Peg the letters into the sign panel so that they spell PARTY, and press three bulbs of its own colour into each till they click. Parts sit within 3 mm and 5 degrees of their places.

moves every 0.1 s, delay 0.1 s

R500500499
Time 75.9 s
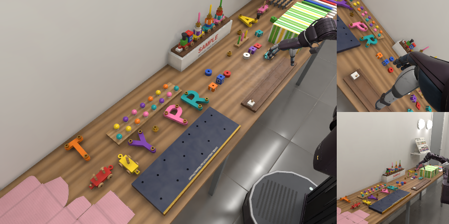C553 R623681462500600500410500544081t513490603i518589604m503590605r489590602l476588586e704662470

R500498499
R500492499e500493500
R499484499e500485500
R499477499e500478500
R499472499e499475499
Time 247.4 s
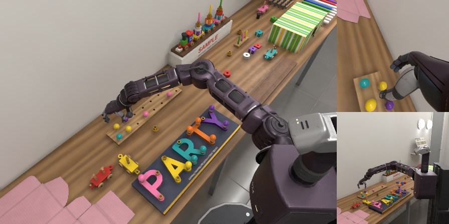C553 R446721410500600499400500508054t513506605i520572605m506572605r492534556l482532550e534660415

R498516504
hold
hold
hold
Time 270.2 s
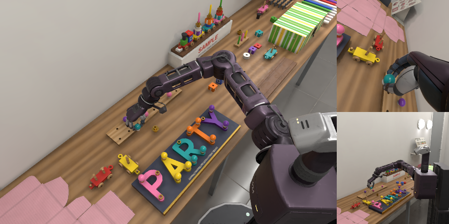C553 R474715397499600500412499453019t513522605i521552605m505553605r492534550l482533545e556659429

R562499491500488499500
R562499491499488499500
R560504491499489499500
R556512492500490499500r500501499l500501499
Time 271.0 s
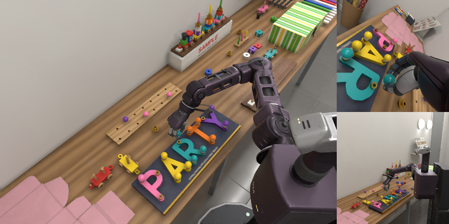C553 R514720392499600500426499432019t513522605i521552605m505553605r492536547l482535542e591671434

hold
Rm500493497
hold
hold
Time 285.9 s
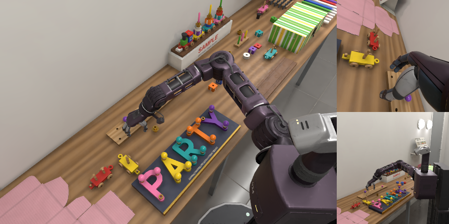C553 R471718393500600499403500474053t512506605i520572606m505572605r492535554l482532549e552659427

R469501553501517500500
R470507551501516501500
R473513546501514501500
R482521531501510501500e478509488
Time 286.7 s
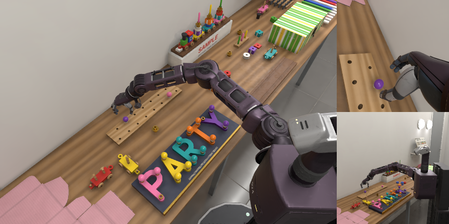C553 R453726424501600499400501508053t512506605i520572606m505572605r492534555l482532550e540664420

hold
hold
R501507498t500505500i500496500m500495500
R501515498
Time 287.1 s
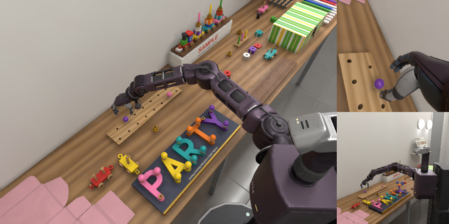C553 R452727425500600500400500508053t512506605i520572606m505572605r492534555l482532550e540664420

R501521498i500496500m500495500
R501521499500500501500t500504500i500495500m500495500
R501519499t500504500i500495500m500495500
R501516499t500504500i500495500m500495500
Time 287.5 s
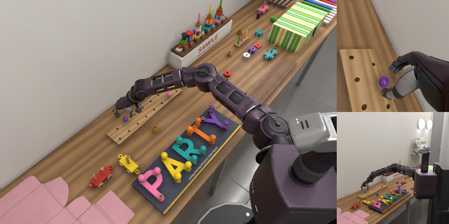C553 R452733424501600500400501508044t513511605i520568606m505566605r492534555l482532550e539667419

Rt500504500i500494500m500495500
Rt500504500i500494500m500495500
R501500499t500504500i500494500m500495500
Rt500505500i500494500m500495500
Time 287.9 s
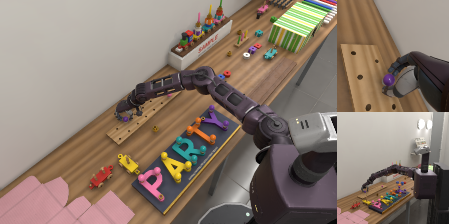C553 R452738424500600500400500508031t513516605i520559606m505559605r492534555l482532550e538670419

Rt500505500i500494500m500495500
Rt500505500i500494500m500495500
Rt500501500i500497500m500494500
Rt500506499i499497499m500498499
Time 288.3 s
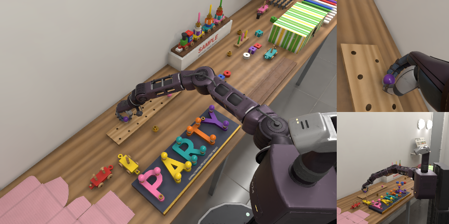C553 R452739424500600500400500508021t513520605i520553606m505554606r492534555l482532550e538670419

R501497499t501513497i499495498m500496498r500500498l500501498
R501487499t501518495i499493497m500494496l501500498e500490501
R502474499r500500497l501500498e505484505
R507462499t501517495i498491497m499492496l501500498
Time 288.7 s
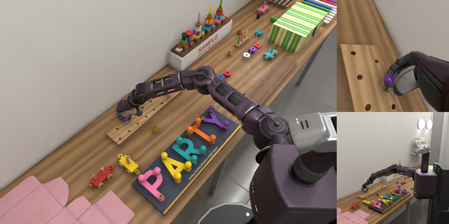C553 R452737424500600500400500508019t513521605i520552606m505553605r492534554l482533548e538669419

R516457499500500501500m499491497r500500498
R530459500500500503500r500500498l500500498
R544469500500500504500
R554480500501500505500m500492497r500500498l500500498
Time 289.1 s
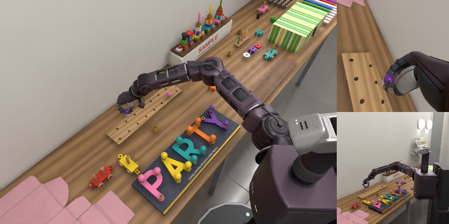C553 R457723425498600500400498508018t513522605i520552605m505553605r492534551l483533546e546661424

R559486500501500505500
R560491500500500504500r500501498
R561494501500500503500
R561498501
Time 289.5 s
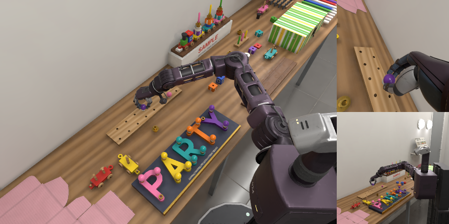C553 R478717425491600501401491508018t513522605i520552605m505553605r492534549l482533544e570664433

R562502501500500501500
R561504501r499501499l500501499e563523492
R561506501499499499500e562523487
R560505500499499497500e559523482
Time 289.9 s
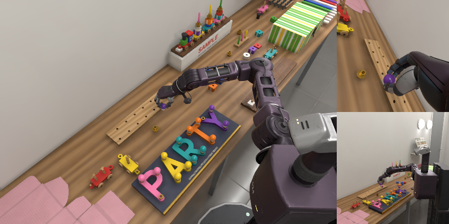C553 R500717426489599502401488509018t513522605i520552605m505553605r492535548l482533544e595672433

R560503499500500496500
R559499496500500495500
R559498494499500494500e550505474
R555502494499499493500e543504474
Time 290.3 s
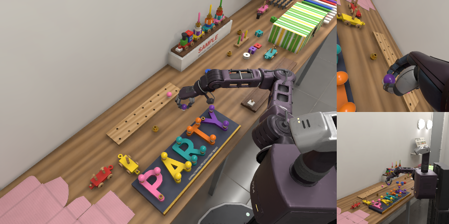C553 R520718427491600501401491508018t513522605i520552605m505553605r491535548l482534543e616679426

R549510494499500493500e538503474
R533518495e527502480
R517521497500500497500e515503488
R505516499
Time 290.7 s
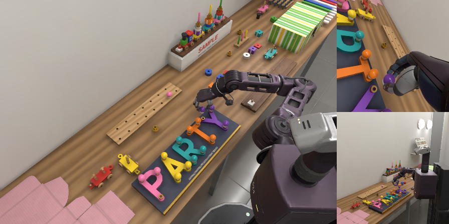C553 R542720424499600500400499509018t513522605i520552605m505553605r491535548l482534543e631681416

hold
hold
hold
hold
hold
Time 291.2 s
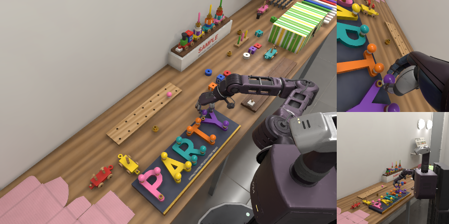C553 R543724424500600500400500508018t513522605i520552605m505553605r491535548l482534543e632681415

R498500499
hold
R498500499
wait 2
R499506499
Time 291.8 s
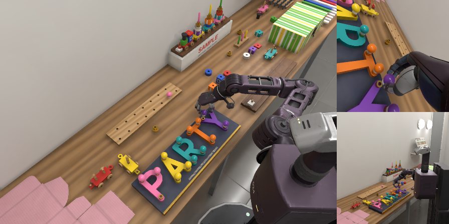C553 R543724424500600500400500508018t513522605i520552605m505553605r491535548l482534543e632681415

R499511499
R499513499
R499511499
Rt500516496r500501499l500501499
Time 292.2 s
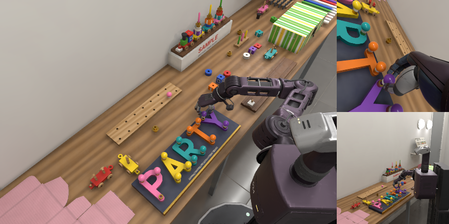C553 R543728424500600500400500508018t513522605i520552605m505553605r491535548l482534543e632682415

hold
R499500499
hold
hold
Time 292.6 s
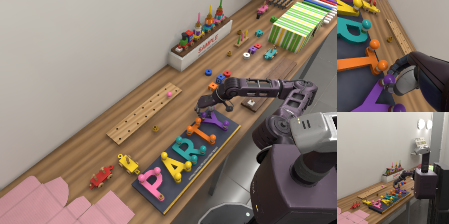C553 R543729424500600500400500508018t512522605i520552605m505553605r491536547l482535543e632682415

R499502499
R499504499
R499505499
R499505499
R499505499
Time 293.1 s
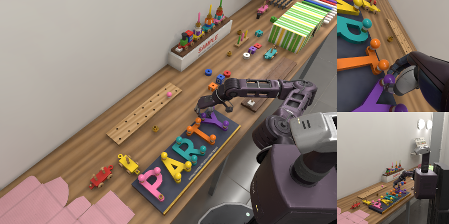C553 R543730424500600500400500508018t512522605i520552605m505553605r491536547l482535543e632682415

hold
hold
R499502500
R499499500
R499497500e500503499
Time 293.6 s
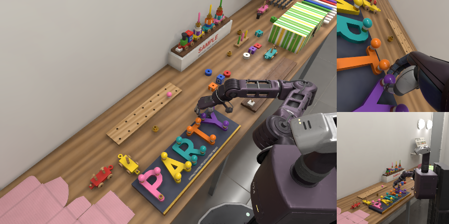C553 R543731424500600500400500508018t512522605i520552605m505552605r491536547l482535542e632682415

R499496500e501502499
hold
hold
hold
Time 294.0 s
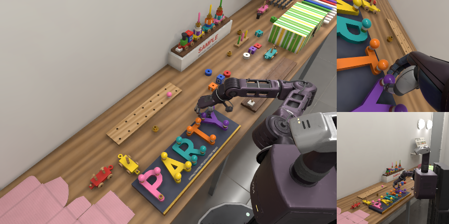C553 R543730425500600500400500508019t512521605i520552605m505553605r491536547l482535543e632683415

hold
R499501499t501509498i500496499m500496498
R499502499t500501500i500500501m500499500
Rt500498500i500502500m500502500
Rt500496500i499504500m500504500
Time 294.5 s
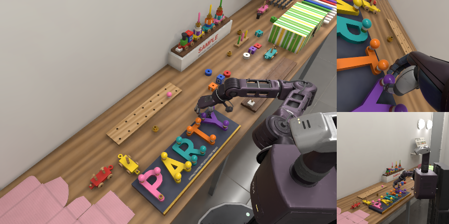C553 R543730425500600500400500508020t512521605i520553606m505553605r491536547l482535543e632683415

Rt500494499i500509499m500509499r500500501l500500501
Rt500496500m500507500r500497503l500499504
Rt500499500i500505500r500498505
Rt500502500i500501500r500499503
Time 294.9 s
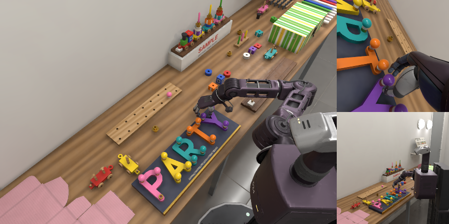C553 R543730425500600500400500508033t512515605i520560605m505561605r492535548l482534544e632683415

Rr500500502l501498503
R499493499t500491500i500510500m500511500r500500502l501499503
R499481499l501500503
R492473506r500500502l500500501
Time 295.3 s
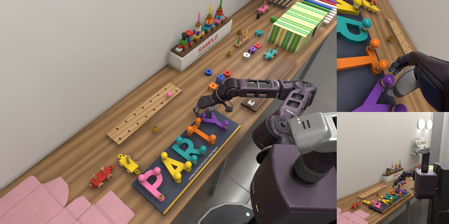C553 R543730425500600500400500508037t512515605i520564605m505564606r492534552l482532548e632683415

R480474520500500499500r500500502l500500501e480491518
R468481534499500498500e466493526
R460488543e456492529
R457493545500500500500r500500501e454492526
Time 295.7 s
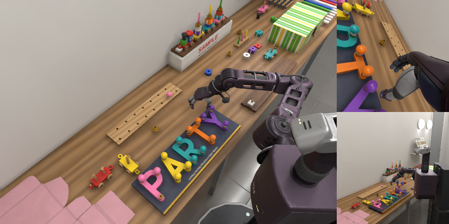C553 R537721431501600500400501508053t512507605i520572605m505572605r492534555l482533550e625679421

R455494544501500502500
R455496543
R455496543501500502500
R455501542
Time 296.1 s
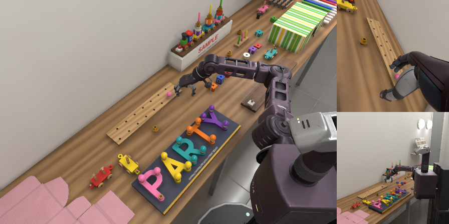C553 R520719448500600499400500508053t512507605i520572605m505572605r492534555l482533550e607676430

R458510538
R467519529
R481524517502501499500
R493521507
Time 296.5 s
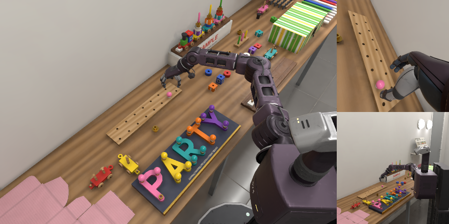C553 R505721462499600499400500507053t512507605i520572605m505572605r492534555l482533550e587669434

R500513502
R501504500
hold
R500500498
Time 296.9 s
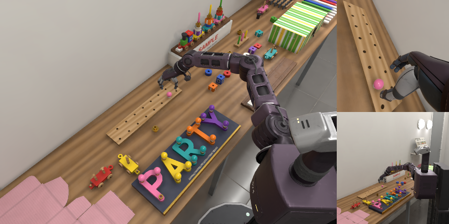C553 R503727464500600500400500508053t512507605i520572605m505572605r492534555l482533550e583668434

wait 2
R501499498
hold
R501499498
hold
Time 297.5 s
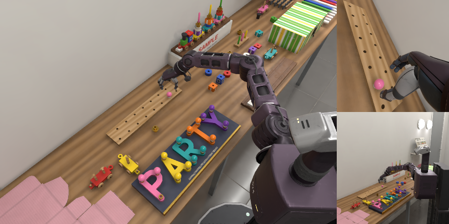C553 R503727464500600500400500508053t512507605i520572605m505572605r492534555l482533550e583668434

hold
R501508499t501504500i500495500m500495500
R501516499
R500521499t500504500i500495500m500495500
R499521498t500504500i500495500m500495500
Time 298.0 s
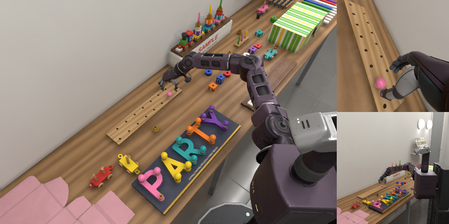C553 R503730464500600500400500508047t513509605i520568605m505569605r492534555l482533550e583668434

R500519498t500504500i500495500m500495500
R500516498t500504500i500495500m500495500
R500509499t500504500i500495500m500495500
Rt500505500i500495500m500495500
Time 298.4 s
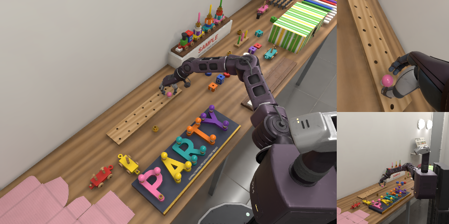C553 R503738464500600500400500508036t513514605i520562605m505563605r492534555l482533550e580668434

Rt500505500i500495500m500495500
R501499498t500505500i500495500m500495500
Rt500505500i500495500m500495500
Rt500505500i500494500m500495500
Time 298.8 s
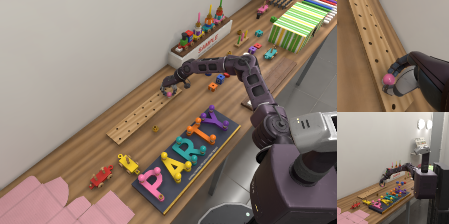C553 R503739464500600500400500508025t513519605i520556605m505557605r492534555l482533550e579668434

Rt500501500i500499500m500494500
Rt500505499i499498499m500498499
R500497498t501511497i499495498m500497498r500500499l500500499
R500487499t501516496i499493498m500495497r500500497l501500498
